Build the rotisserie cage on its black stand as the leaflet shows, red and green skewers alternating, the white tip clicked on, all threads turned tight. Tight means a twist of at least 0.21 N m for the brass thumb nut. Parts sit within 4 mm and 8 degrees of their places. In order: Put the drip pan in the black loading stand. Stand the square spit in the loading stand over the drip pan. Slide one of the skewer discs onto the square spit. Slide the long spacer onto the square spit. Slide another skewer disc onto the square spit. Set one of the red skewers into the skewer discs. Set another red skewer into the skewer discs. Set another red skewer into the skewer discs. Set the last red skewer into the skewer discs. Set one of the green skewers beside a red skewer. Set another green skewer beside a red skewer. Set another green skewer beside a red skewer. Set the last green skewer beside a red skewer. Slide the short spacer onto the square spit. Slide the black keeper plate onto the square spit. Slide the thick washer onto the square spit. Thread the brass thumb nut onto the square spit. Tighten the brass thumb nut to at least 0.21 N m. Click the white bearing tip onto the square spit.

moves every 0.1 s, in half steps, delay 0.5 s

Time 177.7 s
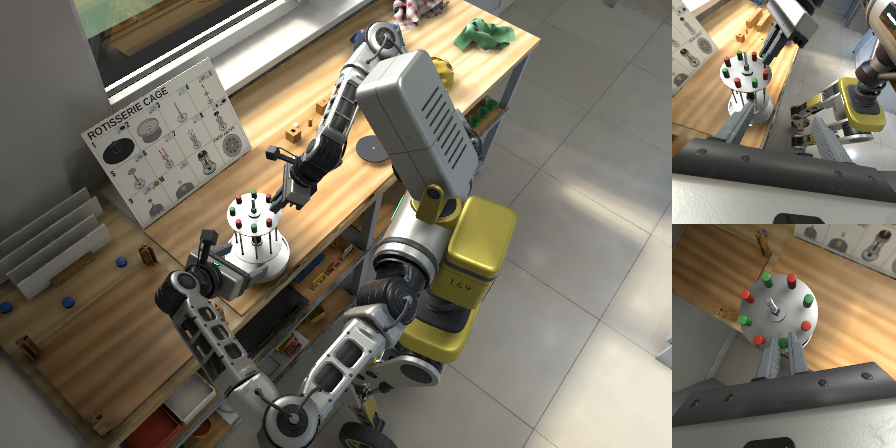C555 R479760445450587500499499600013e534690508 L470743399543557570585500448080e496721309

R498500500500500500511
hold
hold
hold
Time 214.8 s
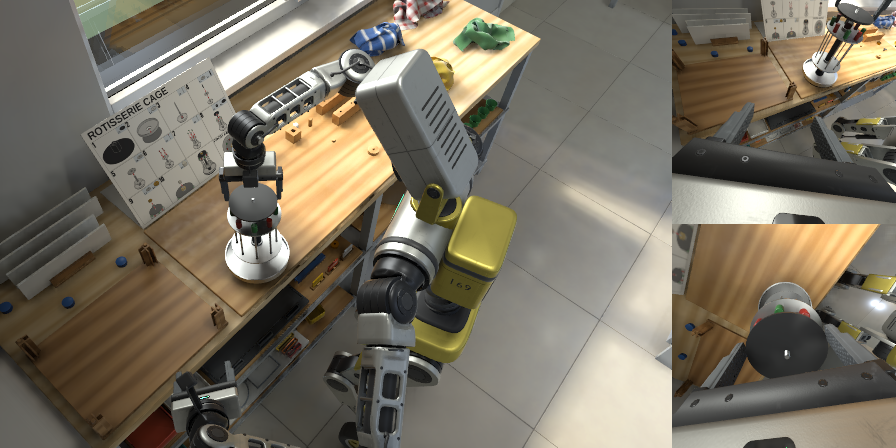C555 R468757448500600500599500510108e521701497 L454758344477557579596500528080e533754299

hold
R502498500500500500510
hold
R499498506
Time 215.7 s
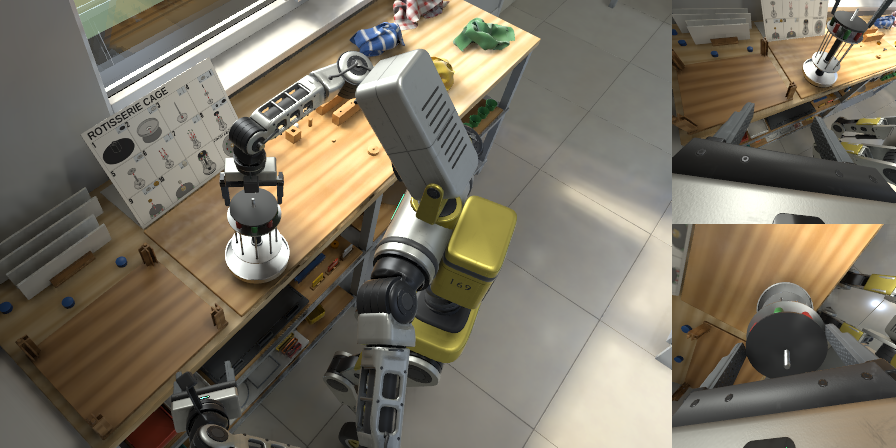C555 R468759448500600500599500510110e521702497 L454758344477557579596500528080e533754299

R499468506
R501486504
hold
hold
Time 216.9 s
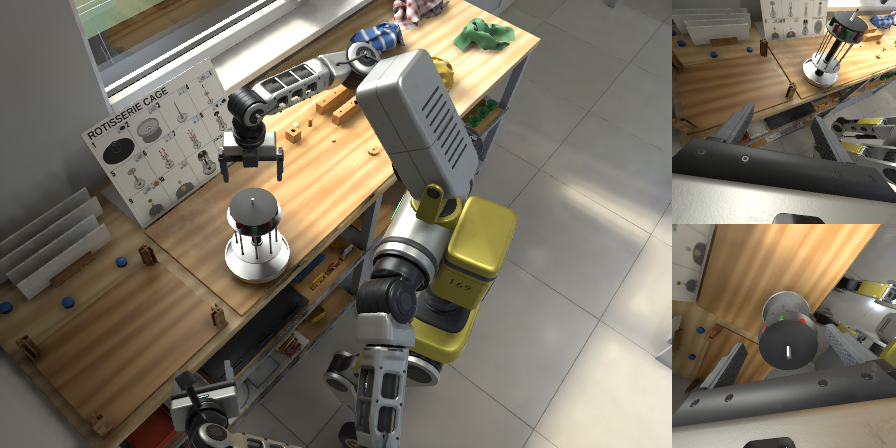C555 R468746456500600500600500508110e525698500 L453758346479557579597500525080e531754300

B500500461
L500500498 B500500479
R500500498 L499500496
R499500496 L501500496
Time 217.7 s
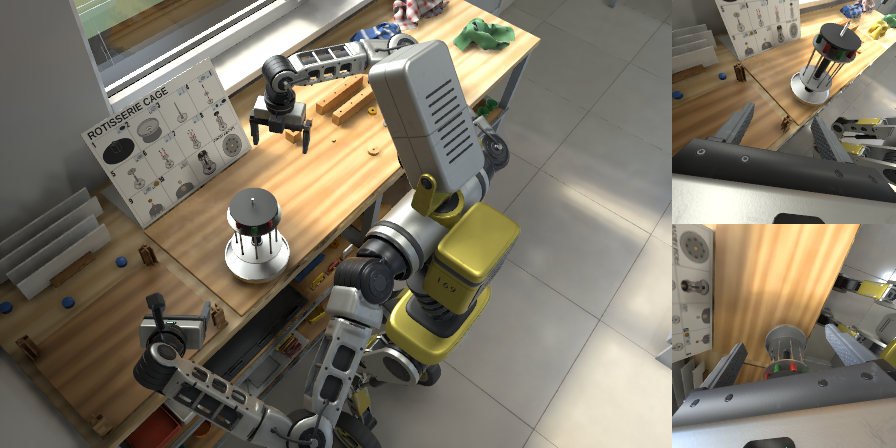C555 R481747481500600500599500484110e548698509 L440758378499558582600500501080e504754314

R514508518498502500460
R530518537496506501460
R548528558495510503460
R559532570495510503470
R562534575495510503500
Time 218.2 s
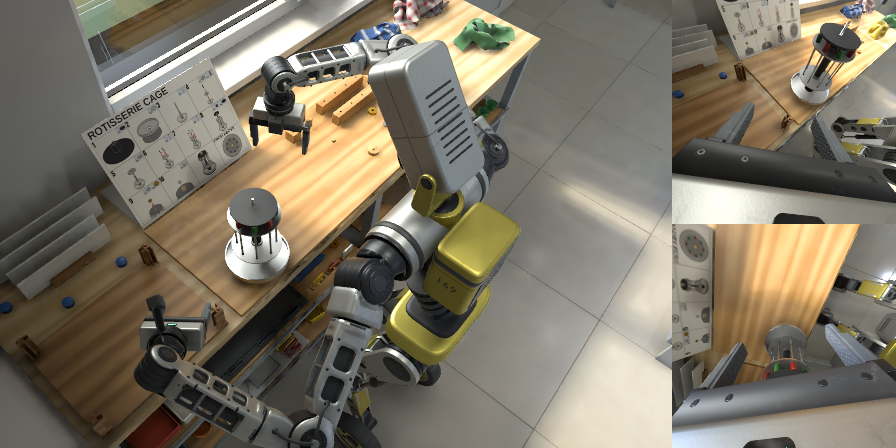C555 R481747481500600500599500484110e547698509 L440758378499557582600500501080e504754314

R563536577494512501500
R565536577492512502500e584522550
R565536577492512502500
R565534577495512503500
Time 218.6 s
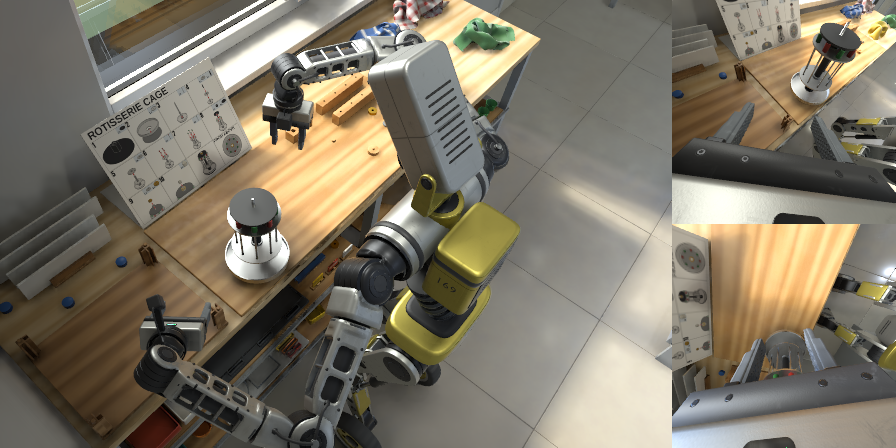C555 R487750488499600498598501480049e554699517 L440758378499557582600500501080e504754314

R563536577495512503500
R563536577494512501500
R563536577494512501500
R563536577492512502500
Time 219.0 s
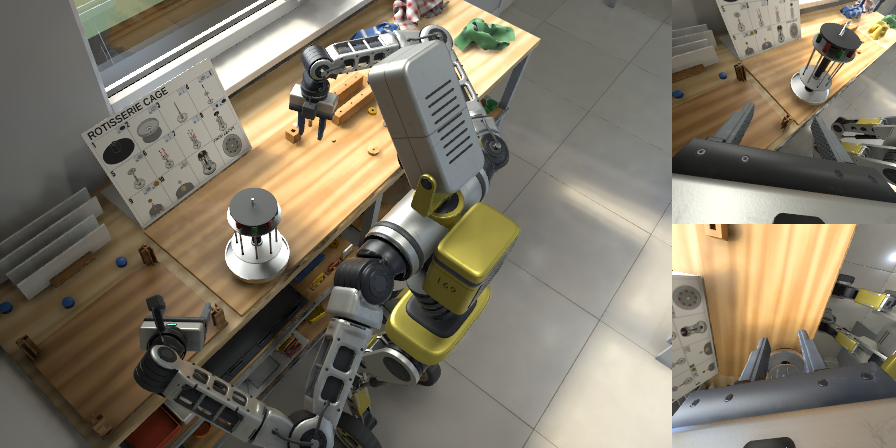C555 R501758505496600493596502471040e572705530 L440758378499557582600500501080e504754314

R563536577493512504500e570522504
R563536577495512503500e567522501
R563534577495512503500e559526498
R565536577494512501500e552524496
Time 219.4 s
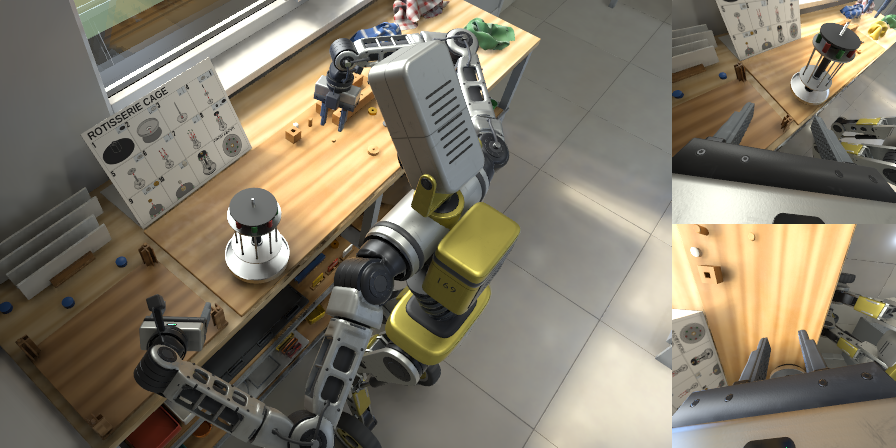C555 R517767523493599488592502461040e595713538 L440758378499557582600500501080e504754314

R563536577494512501500
R562534575495512503500
R563536577495512503500
R563536577494512501500
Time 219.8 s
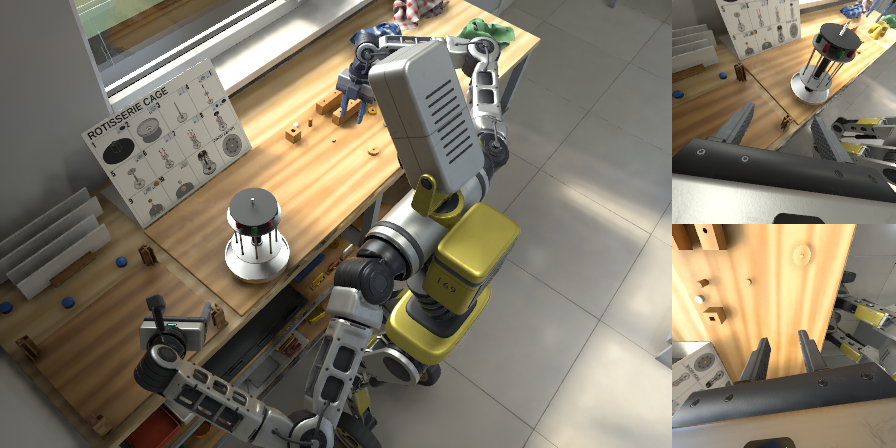C555 R529774538489598484589502454040e606718539 L440758378499557582600500501080e504754314

R563536577494510501500
R560536576495510503500
R555536569495510503500
R535534544496508501500
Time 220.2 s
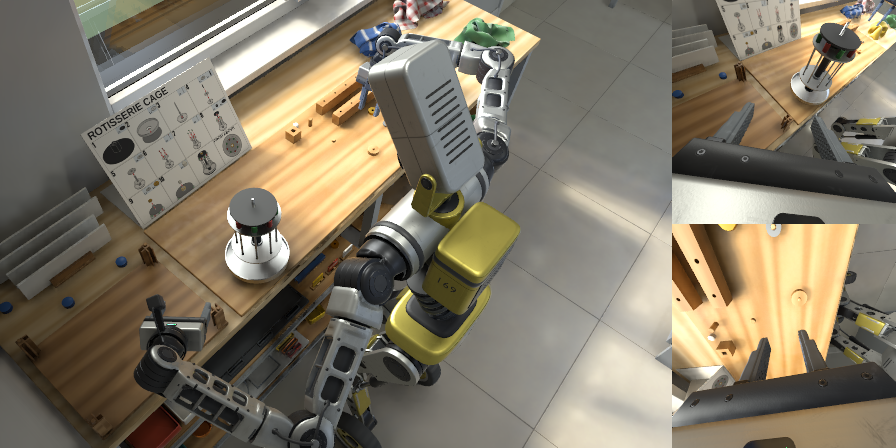C555 R543781555486597480584502446040e617723537 L440758378499557582600500501080e504754314

R516532519500504500500
R503520505
R500506502
hold
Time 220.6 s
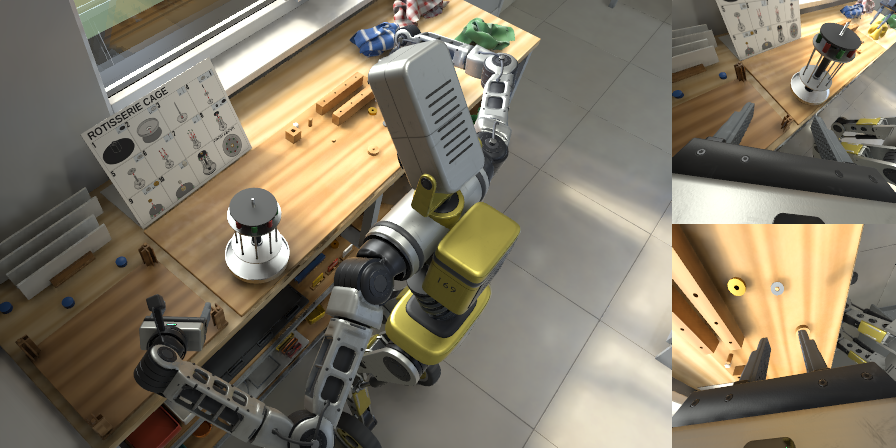C555 R556789572482596477580500439040e619727537 L440758378499557582600500501080e504754314

hold
R497516496
R494536493
R492554489e489508504
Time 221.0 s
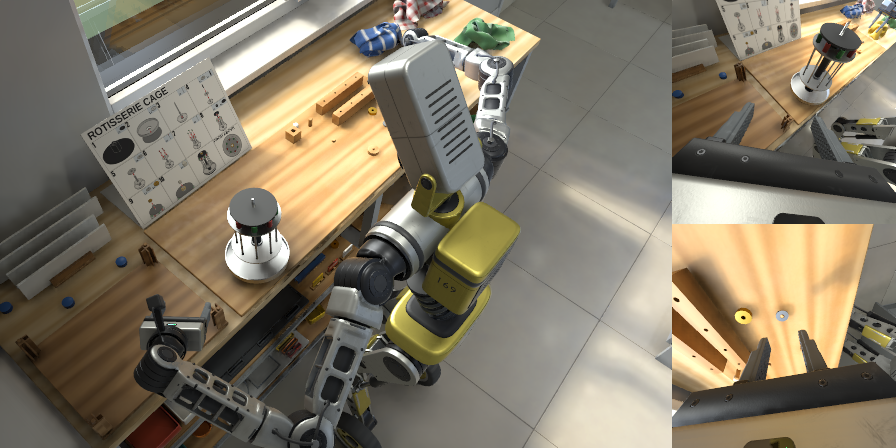C555 R561796578480595476577500437040e618729537 L440758378499557582600500501080e504754314

R492560489
R492550491
R497538495
R497526496
R497520496
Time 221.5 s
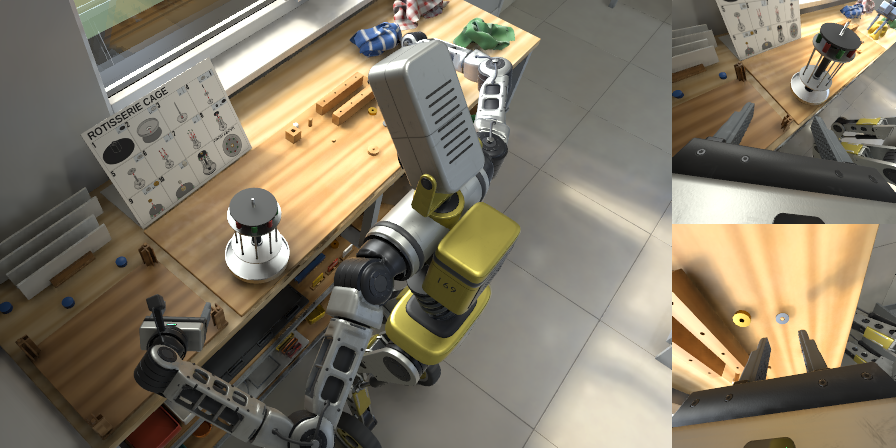C555 R561801577480595476577500436040e617731538 L440758378499557582600500501080e504754314

R498512498
hold
hold
R500500500500500500460
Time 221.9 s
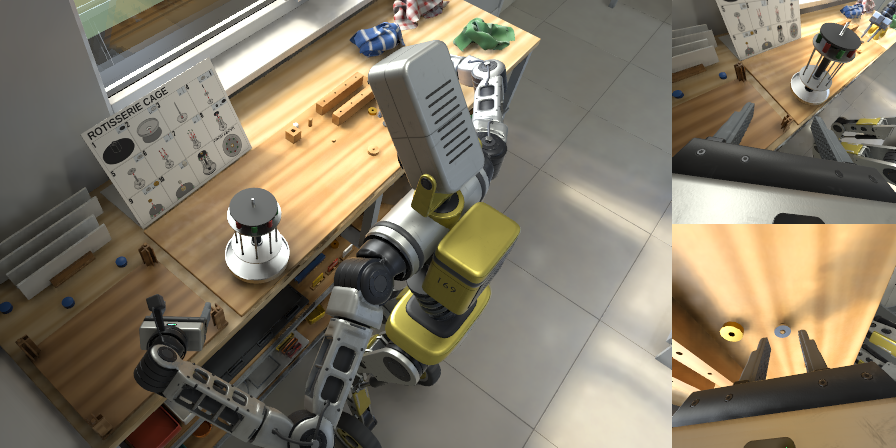C555 R559810576480595476577500437040e615733538 L440758378499557582600500501080e504754314

hold
hold
hold
hold
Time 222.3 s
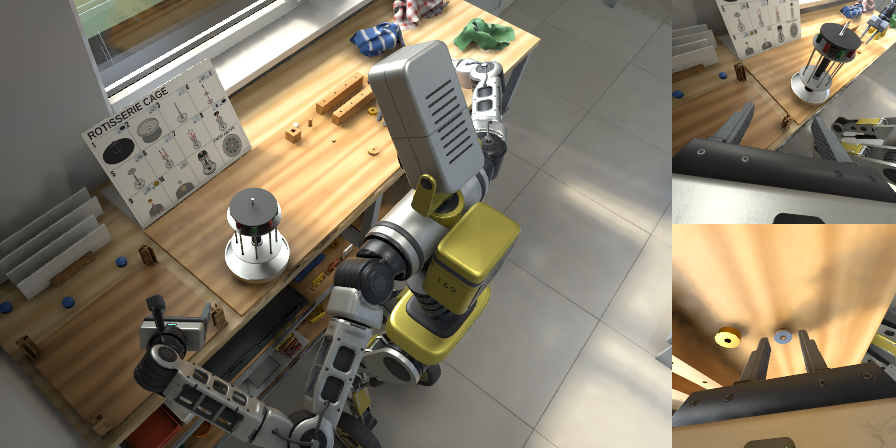C555 R559813575480595476577500437040e614734538 L440758378499557582600500501080e504754314

hold
R500476498
R494452493
R477444466500502500500
R459448439
R448454423500502500500
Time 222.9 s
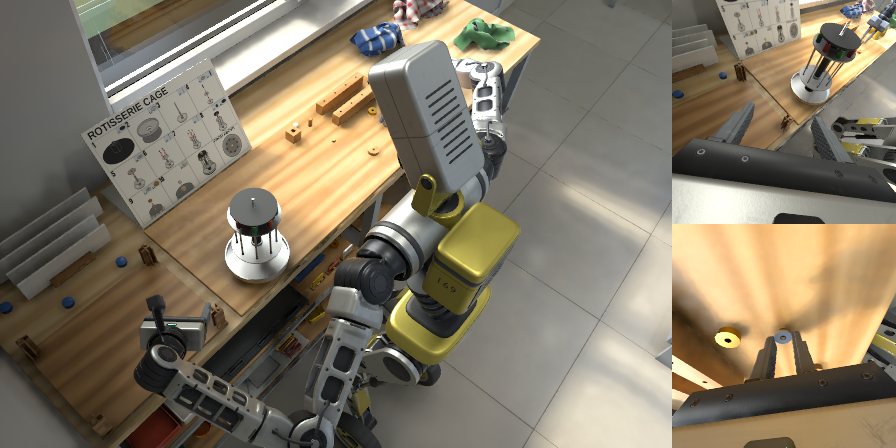C555 R559813575480595476577500437023e614734538 L440758378499557582600500501080e504754314

R443458418498504500500
R442458416498504500500e498480498
R442458416
R442458416500502500500
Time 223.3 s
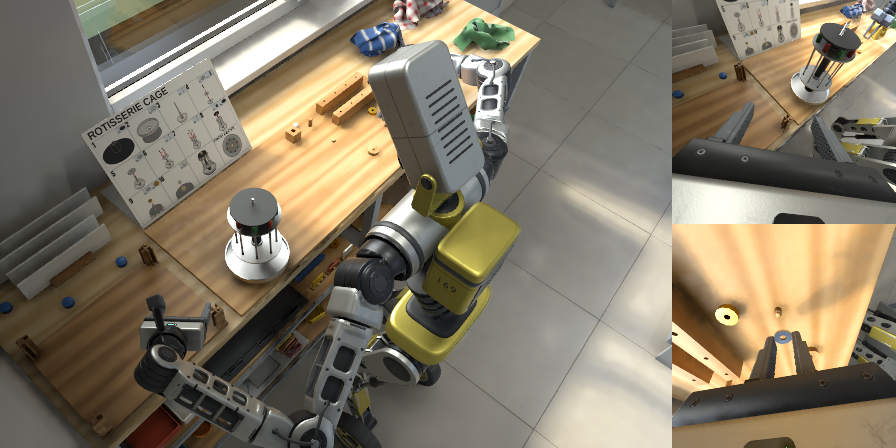C555 R556804570480595477577500436023e617731537 L440758378499557582600500501080e504754314

R444460415500504500500
R445460417
R442458416498504500500
R442460416e450476506
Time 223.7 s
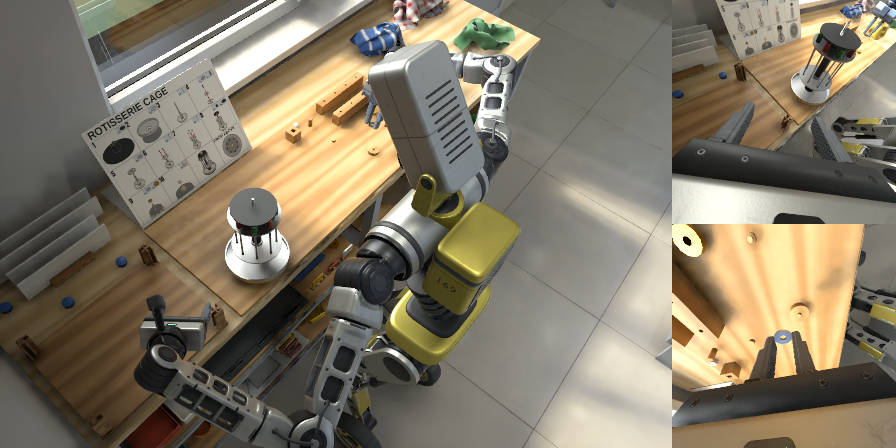C555 R542793550480595477575500434023e619726537 L440758378499557582600500501080e504754314

R442460416498502500500e448472504
R443458418500504500500e441472502
R442458416e436470499
R444460415500502500500e429470494
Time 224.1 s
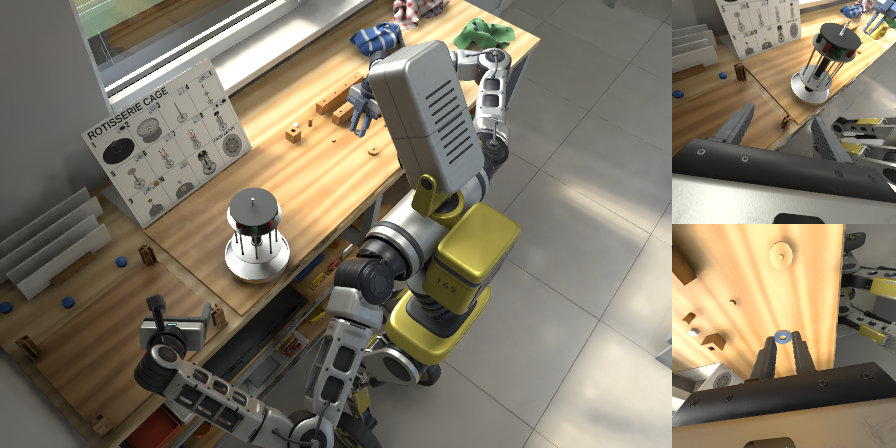C555 R529784531479595478573500432023e612723538 L440758378499557582600500501080e504754314

R444460415498504500500e429470490
R443458418e427468484
R443458418500502502500e424466477
R442458416500504502500e423466471
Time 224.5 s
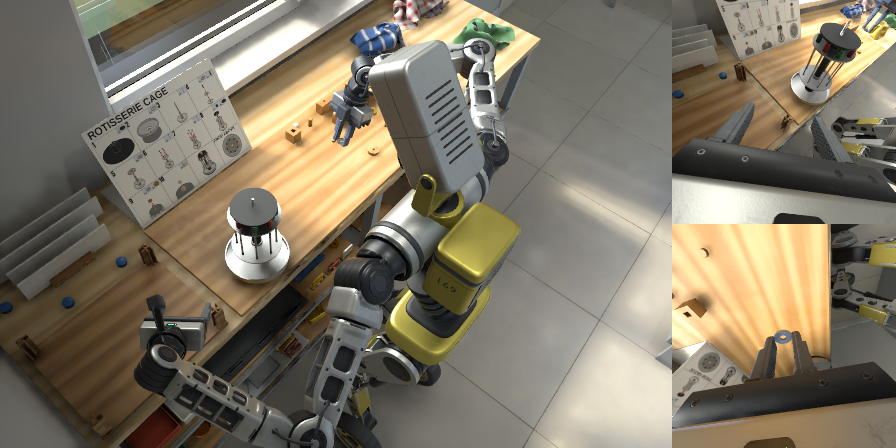C555 R517775513479595478572500430023e599717539 L440758378499557582600500501080e504754314

R442460416e421468465
R443460418500502500500e422468459
R445460417500504500500e425470452
R442458416e428472445
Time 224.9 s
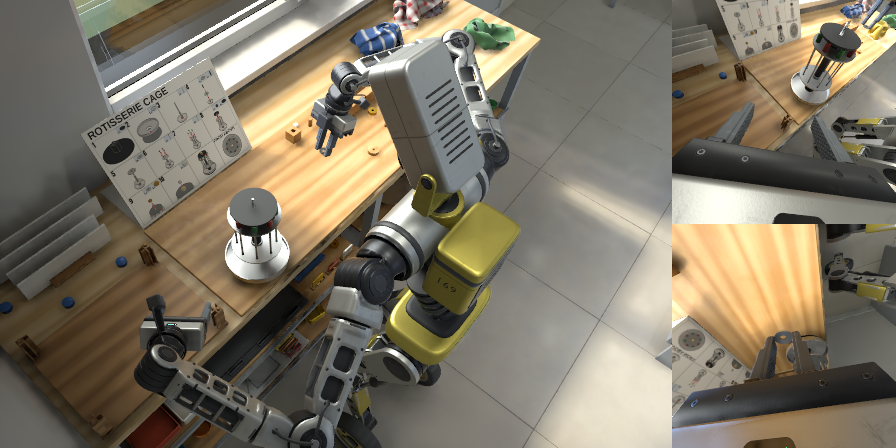C555 R504766495478595479570500429023e582709535 L440758378499557582600500502080e504755314

R442458416498504502500e430472439
R444458415
R445460417500502500500
R445462419500502500500
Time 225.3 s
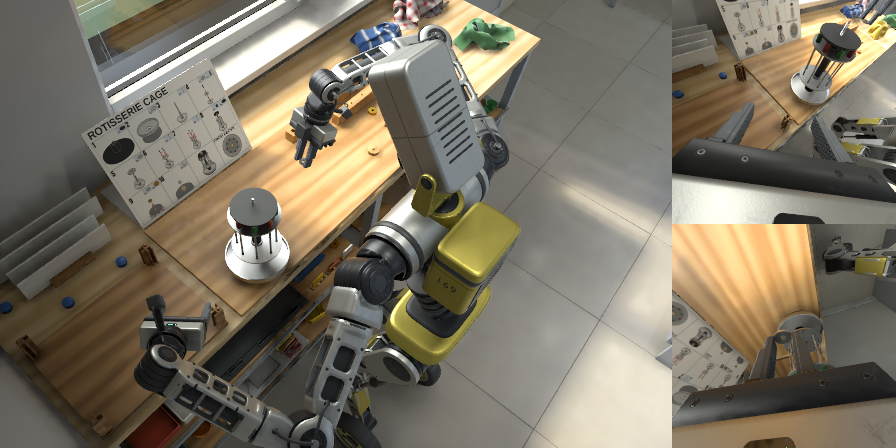C555 R493759479478595479569500427023e569704529 L440758378499557582600500501080e504754314

R448466425500504502500
R463484446
R480504471
R492510491498500500500
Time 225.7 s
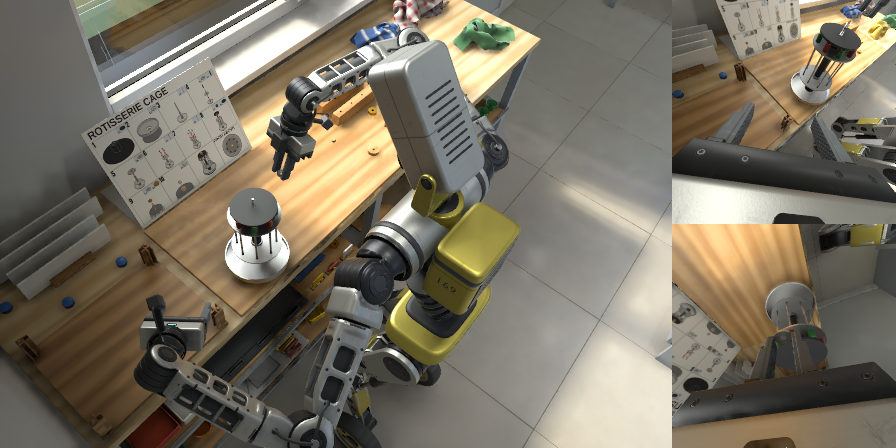C555 R479748458478595480567500426023e550697511 L440758378499557582600500501080e504754314

hold
R500502500
hold
R498500498
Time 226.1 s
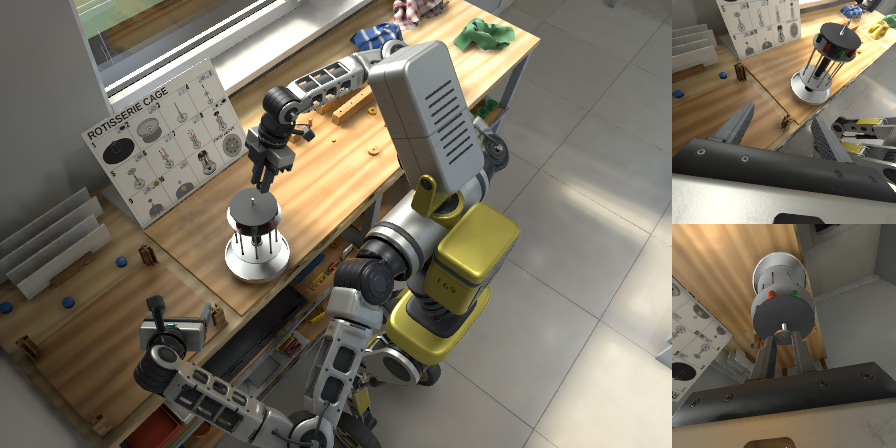C555 R471744446477595480565500424023e543695501 L440758378499557582600500501080e504754314

R488500490
R480500482
R483506485
R488510492
R495514497
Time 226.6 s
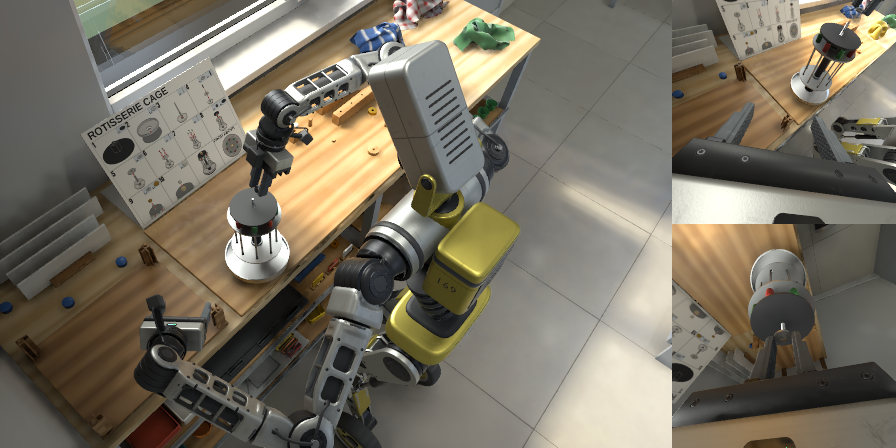C555 R471746446477595480565500424023e542696500 L440758378499557582600500501080e504754314

R500514498
R500508500
hold
hold
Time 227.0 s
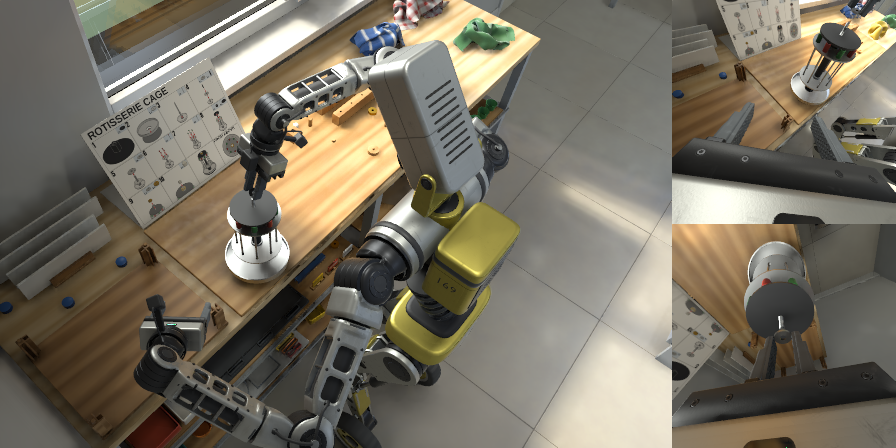C555 R467746443477595480565500424023e539698496 L440758378499557582600500501080e504754314

hold
R500502500
R500506500
R500508500
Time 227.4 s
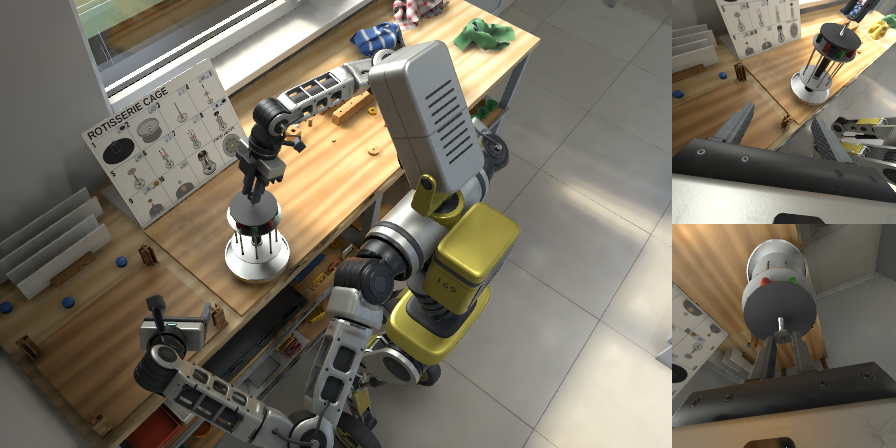C555 R467748443477595480565500424023e538698496 L440758378499557582600500501080e504754314

R500510500
R500510500
R500510500
R500512502
R500512502
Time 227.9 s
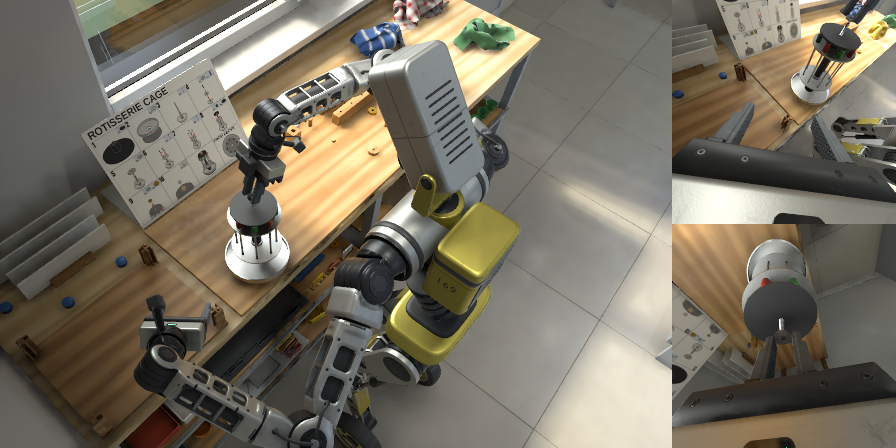C555 R467749443477595480565500424023e538699496 L440758378499557582600500501080e504754314

R500512500
R500510498
R500510498
R500512500
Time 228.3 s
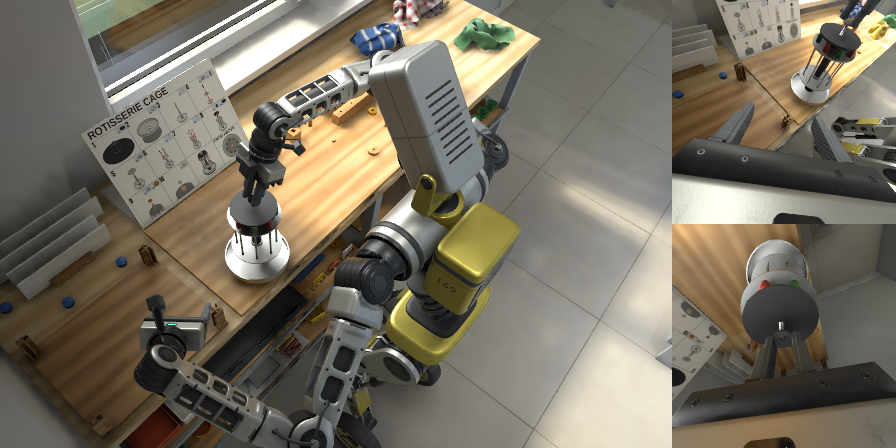C555 R467751443477595480565500424023e538700496 L440758378499557582600500501080e504754314

R500512500
R500510500
R500510500
R500510500
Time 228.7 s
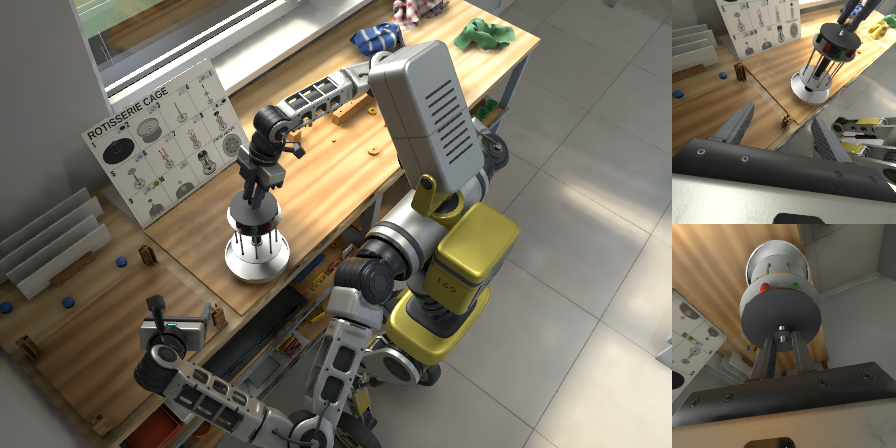C555 R467754443477595480565500424023e538701497 L440758378499557582600500501080e504754314

hold
R500504502
hold
hold
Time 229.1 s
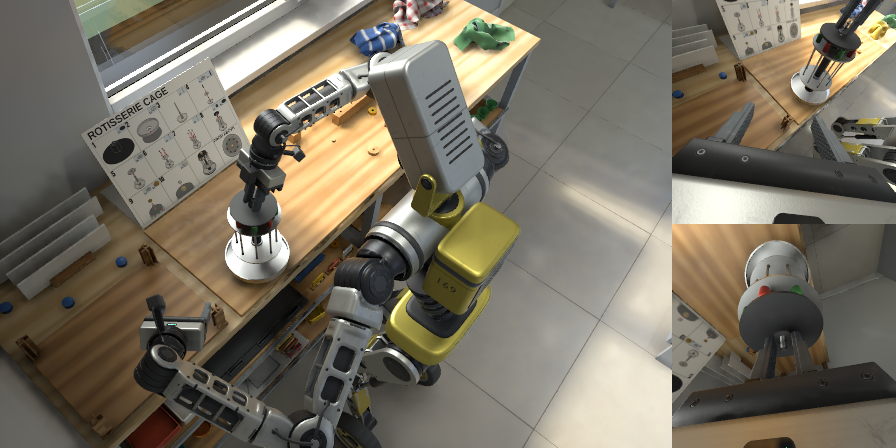C555 R467757443477595480565500424023e537702497 L440758378499557582600500501080e504754314

hold
R500500500
hold
hold
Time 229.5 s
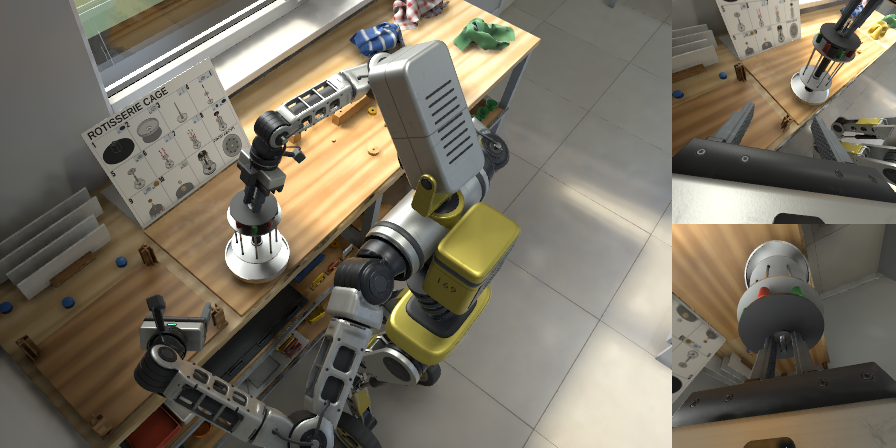C555 R467757443476595479565500424023e537702497 L440758378499557582600500501080e504754314

hold
R500500500500500500510
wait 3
R500496502
R505482503
R509462506
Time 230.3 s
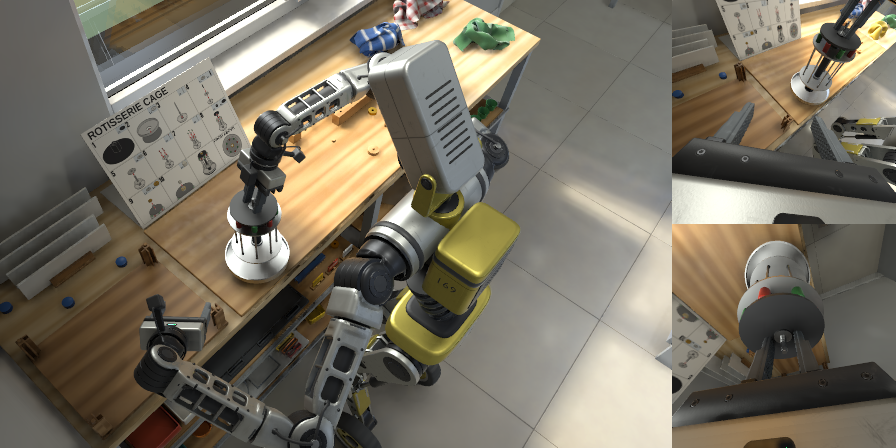C555 R467757443477595480565500424033e537702497 L440758378499557582600500501080e504754314

R512440510
R512424510
R506422507
R502434502
R500454498
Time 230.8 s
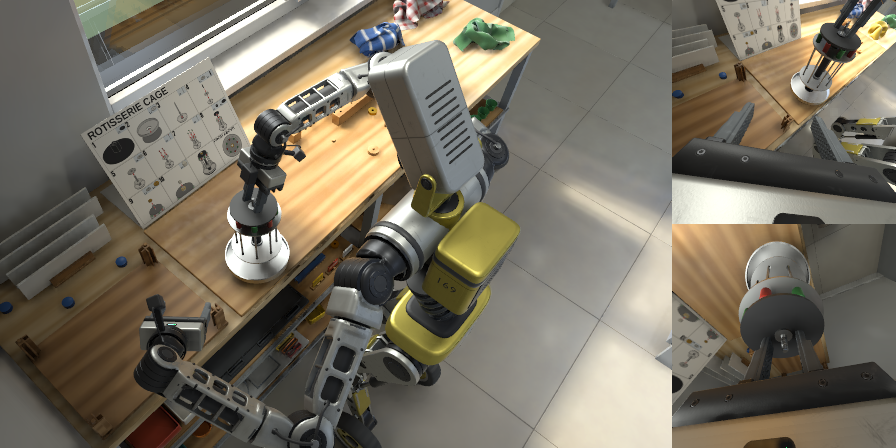C555 R468755443477595480565500424033e538700498 L440758378499557582600500501080e504754314

R500474498
R500490500
hold
hold
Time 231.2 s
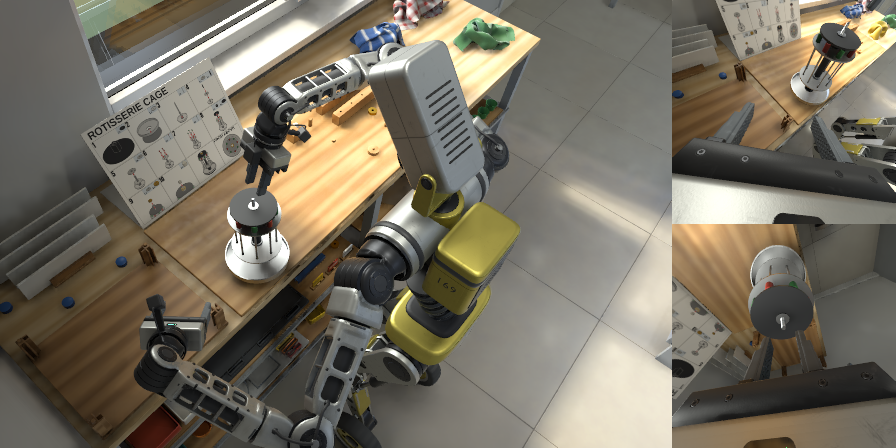C555 R469741445476595480565500424033e541695498 L440758378499557582600500501080e504754314

B500500503
B500500515
B500500532
R499500496 L501500496 B500500548
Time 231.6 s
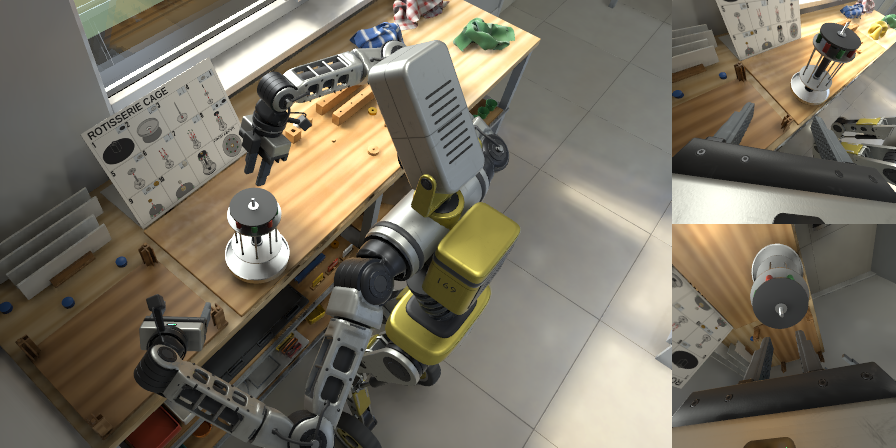C555 R470734445477595480565500424033e541693496 L440758378499557582600500501080e504754314

B500500558
B500500560
B500500554
B500500541
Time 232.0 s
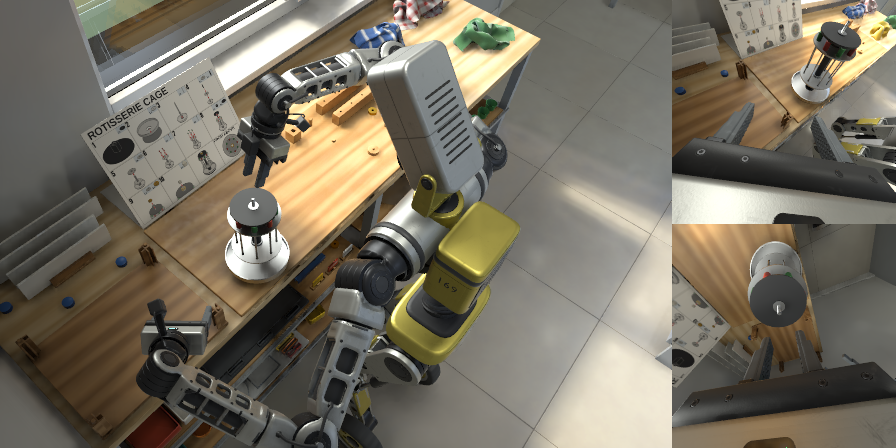C555 R468734440478595478569500427033e538693494 L442758372495558582600500506080e509754310

B500500524
L498500502
R501500504 L499500504
L498500502
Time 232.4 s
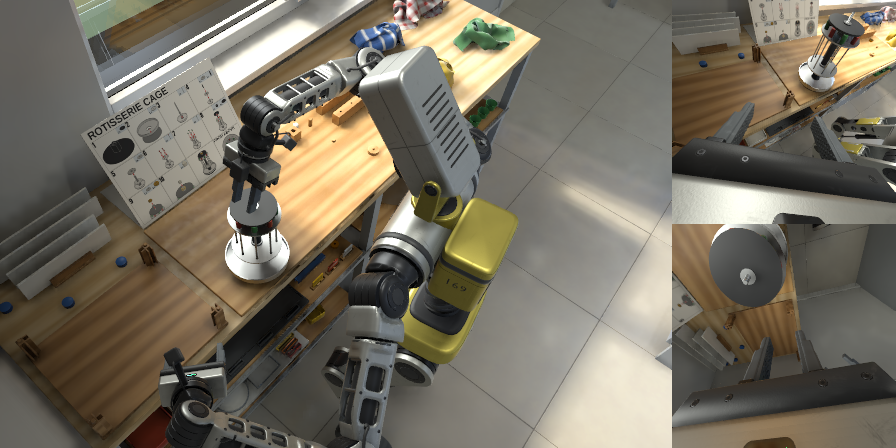C555 R465734421482595475580500440033e524693487 L451758349481557580597500523080e528755301

hold
hold
hold
hold
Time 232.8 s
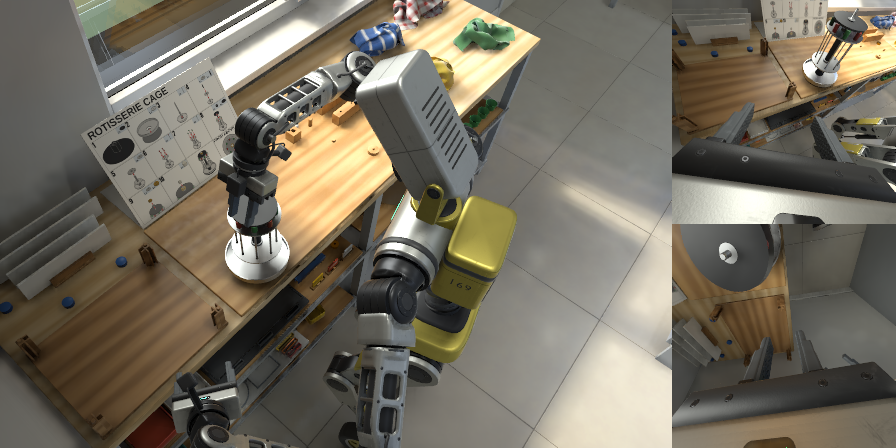C555 R465734417483595474583500444033e521693484 L454758344477557579596500527080e533755299

R511508522502496500513
R522516547502492500500
R535524571504490499500
R542530587504488499500
R546534595504484499500
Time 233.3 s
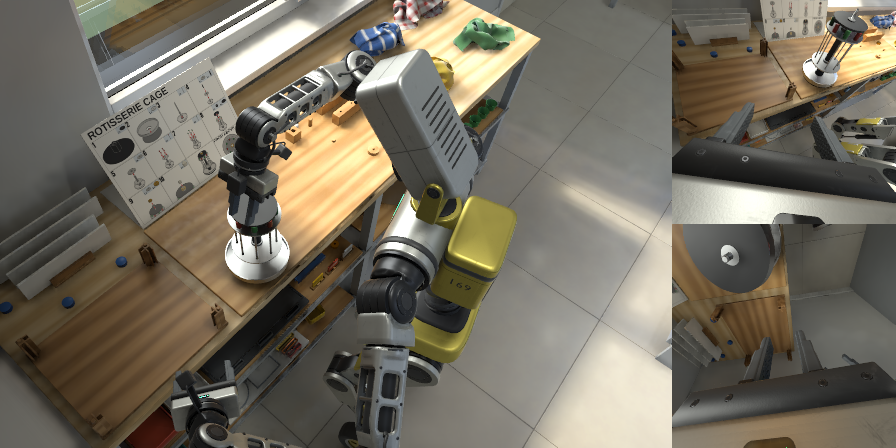C555 R465734417483595474583500444033e521693485 L454758344478557579596500527080e533754299

R546534597506484499500
R548534594506484499500
R548532594506486499500e554520575
R546534595505486497500e557520568
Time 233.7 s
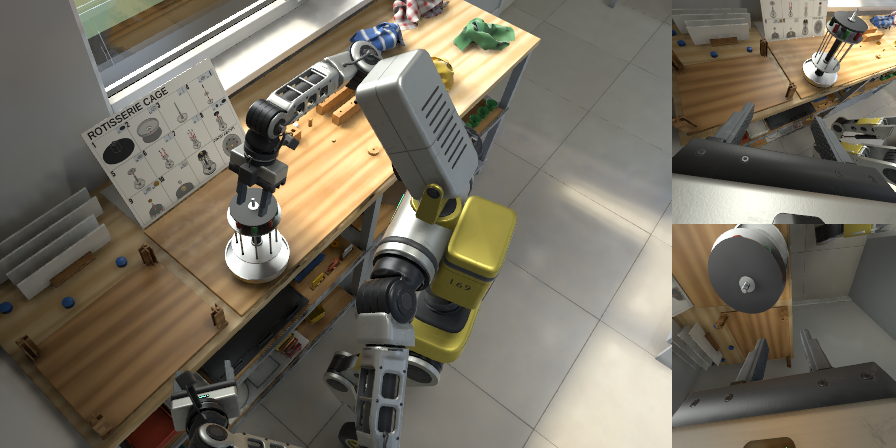C555 R472739431485596475587501450046e526695500 L454758344478557579596500527080e533754299

R546534595505484497500
R546534595506484499500
R546532595506486499500
R546532595506486499500
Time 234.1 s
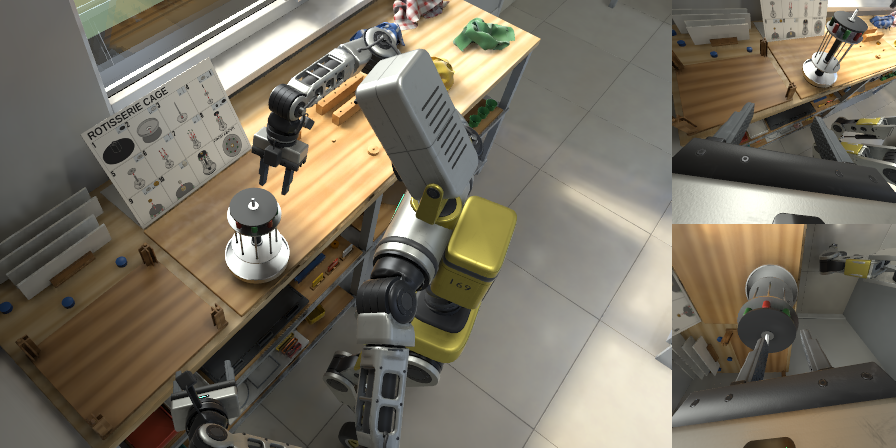C555 R481745449487596477591503460046e533699515 L454758344478557579596500527080e533754299

R546534595506484499500
R548534596506484499500e575530536
R546534595506486499500e577524529
R546532595506486499500
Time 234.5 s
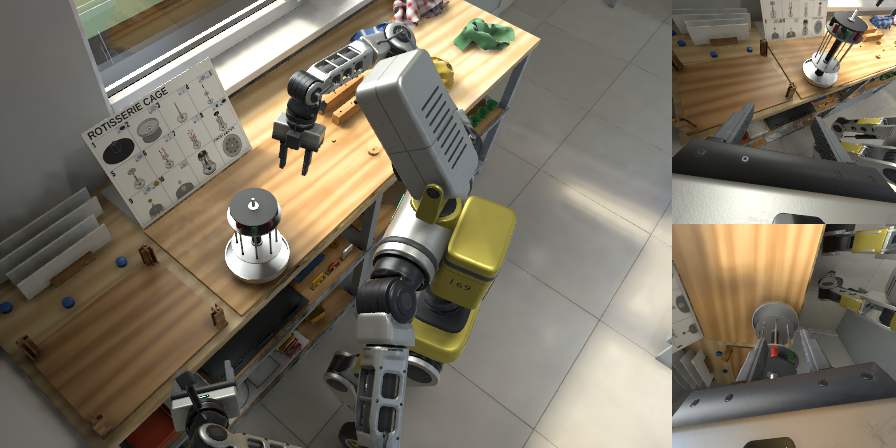C555 R491753470490597479595503470046e547704529 L454758344478557579596500527080e533754299

R546532595508486498500
R546534595506486499500
R546534595506484499500
R546532597506484499500
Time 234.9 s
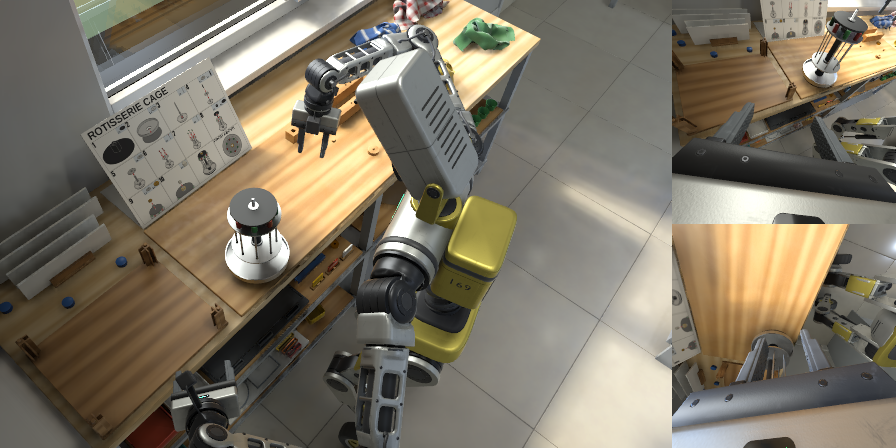C555 R501760491493598482598504482046e563712539 L454758344478557579596500527080e533754299

R544532595506486499500
R546534595506486499500
R546534595506484499500
R546532597506484499500
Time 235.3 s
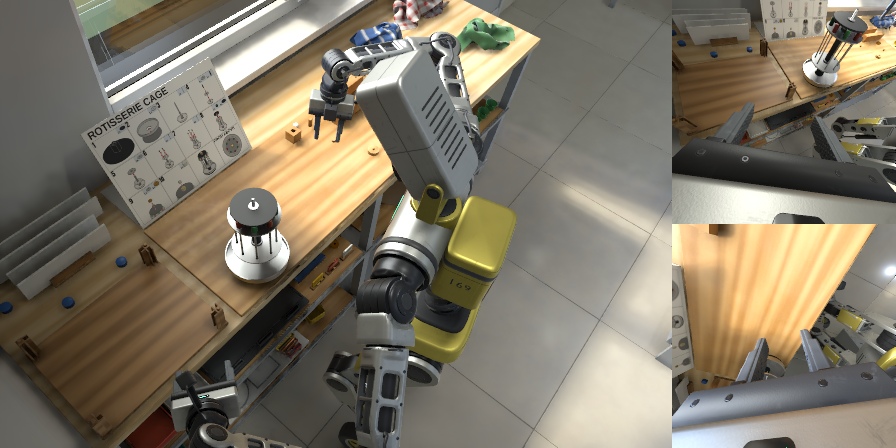C555 R511767512495599486600504493046e580718544 L454758344478557579596500527080e533755299

R544532595508484498500
R544534595508486498500
R544534595506486499500
R546532597506484499500
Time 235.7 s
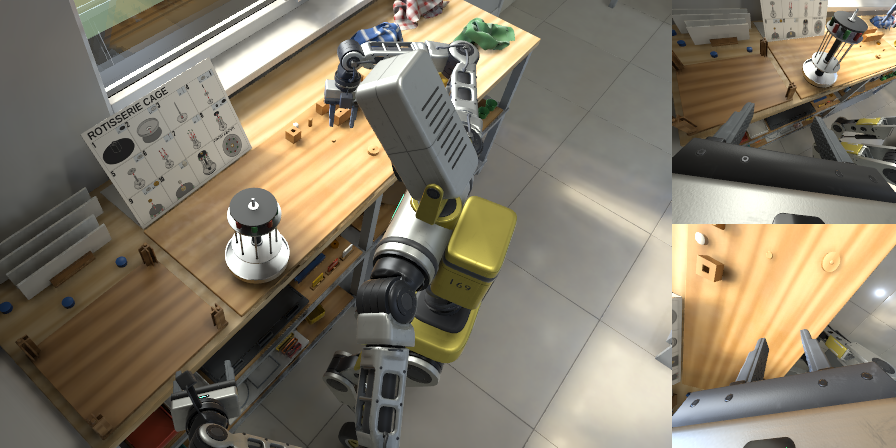C555 R522775533497599489600504504046e594724544 L454758344478557579596500527080e533755299

R546532595506484499500
R546532595506486501500
R544532595506486501500
R543534593506484499500e490498502
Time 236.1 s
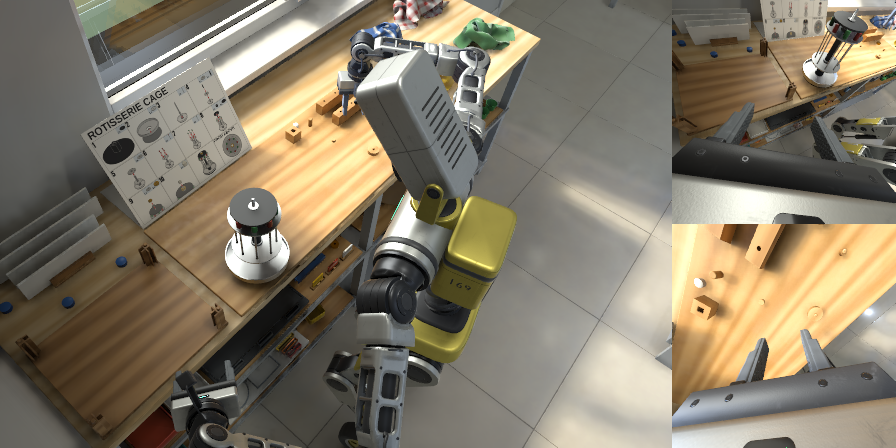C555 R533783556499600493599502517046e603728542 L454758344478557579596500527080e533755299

R539534584506486499500e482496504
R526534556504490499500
R511532526
R500520508
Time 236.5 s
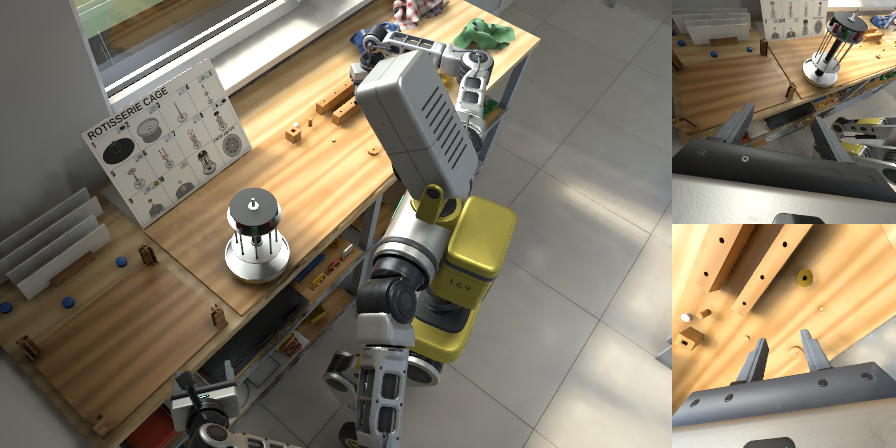C555 R543790577499600497596501528046e605729542 L454758344478557579596500527080e533755299

R498508502502500500500
hold
hold
R500516500
